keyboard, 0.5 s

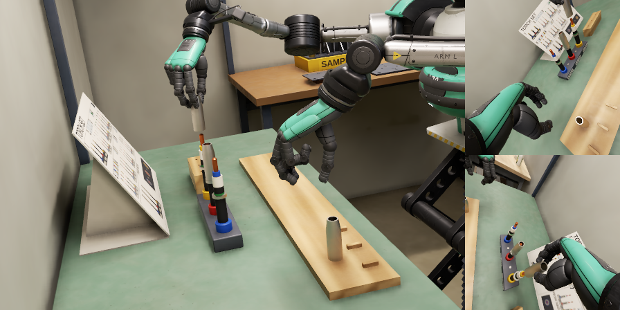R -115 272 1197, 0 100 0, -50 0 -87, 17, tips 15 30 124, 24 61 125, 5 62 125, -10 43 56, -22 42 51. L 83 340 851, 0 100 -1, 95 -1 -31, 34, tips 15 -22 124, 24 -71 125, 6 -71 125, -10 -40 66, -21 -39 59. Base. Camera 519, -4 32 95, 99 12 0

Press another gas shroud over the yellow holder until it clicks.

R> d2 f14 s1 x15
